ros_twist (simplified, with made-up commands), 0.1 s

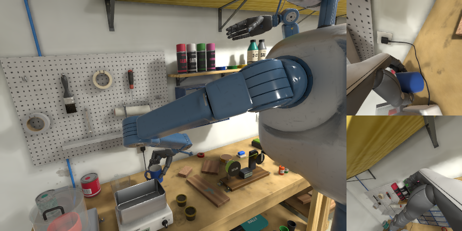R 576 -220 1851, 15 93 -35, 98 -10 16, 136, tips 21 -15 175, 30 148 177, 6 149 178, -18 150 173, -40 147 146. L 724 330 1031, -13 64 -75, -98 -20 0, 69, tips 22 -19 176, 34 -110 178, 9 -109 178, -15 -60 80, -31 -59 72. Camera -216 677 1677, 85 -45 -27, -49 -87 -7

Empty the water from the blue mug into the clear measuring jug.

right_twist: {linear: {x: 0.002, y: 0.006, z: 0.000}, angular: {x: 0.00, y: 0.00, z: 0.00}}
right_gripper: {position: 0.136}
right_thumb: {thumb_x: 0.000, thumb_y: 0.000, thumb_z: 0.000}
right_index: {index_x: 0.000, index_y: 0.000, index_z: 0.000}
right_middle: {middle_x: 0.000, middle_y: 0.000, middle_z: 0.000}
right_ring: {ring_x: 0.000, ring_y: 0.000, ring_z: 0.000}
right_little: {little_x: 0.000, little_y: 0.000, little_z: 0.000}
left_twist: {linear: {x: 0.111, y: 0.126, z: 0.058}, angular: {x: -0.11, y: -0.04, z: -0.44}}
left_gripper: {position: 0.054}
left_thumb: {thumb_x: 0.000, thumb_y: 0.000, thumb_z: 0.000}
left_index: {index_x: 0.000, index_y: 0.000, index_z: 0.000}
left_middle: {middle_x: 0.000, middle_y: 0.000, middle_z: 0.000}
left_ring: {ring_x: 0.000, ring_y: 0.000, ring_z: 0.000}
left_little: {little_x: 0.000, little_y: 0.000, little_z: 0.000}
